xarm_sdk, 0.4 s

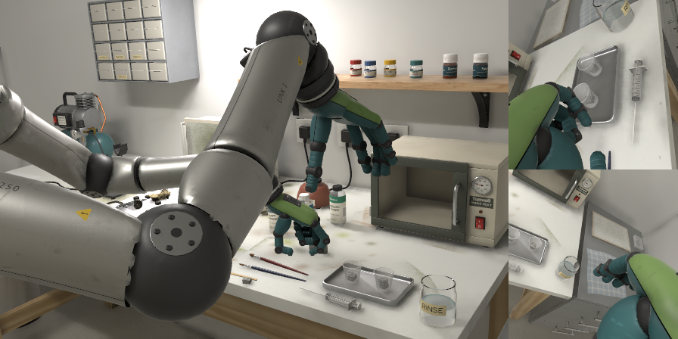R 620 0 321, 0 0 -100, 90 45 0, 96, tips 15 -12 123, 21 106 124, 4 106 125, -13 107 122, -28 104 102. L 621 285 67, 1 2 -100, -96 28 0, 19, tips 17 -23 107, 17 -70 108, 6 -44 74, -10 -40 66, -21 -39 60. Camera 385 -725 548, 14 95 -27, 98 -16 -6
right.set_servo_cartesian([620.1, 0.0, 321.1, -180.0, -0.1, 116.5])
right.set_gripper_position(850)
right.move_thumb(14.9, -12.0, 123.1)
right.move_index(21.1, 105.6, 124.2)
right.move_middle(3.9, 106.3, 125.3)
right.move_ring(-12.6, 106.7, 121.6)
right.move_little(-28.2, 104.3, 102.2)
left.set_servo_cartesian([621.2, 285.3, 67.1, -180.0, 1.3, -106.2])
left.set_gripper_position(164)
left.move_thumb(16.9, -23.5, 106.7)
left.move_index(16.8, -70.2, 108.1)
left.move_middle(6.2, -43.8, 74.0)
left.move_ring(-10.3, -40.4, 65.9)
left.move_little(-21.2, -38.9, 59.6)

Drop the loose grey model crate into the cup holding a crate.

right.set_servo_cartesian([620.1, -0.1, 321.2, -180.0, -0.1, 116.5])
left.set_servo_cartesian([532.1, 325.8, 63.2, -180.1, 0.4, -121.9])
left.move_thumb(16.9, -23.4, 106.7)
left.move_index(16.5, -70.3, 108.1)
left.move_middle(6.2, -43.8, 74.1)
left.move_ring(-9.9, -40.2, 65.5)
left.move_little(-21.3, -39.3, 59.3)
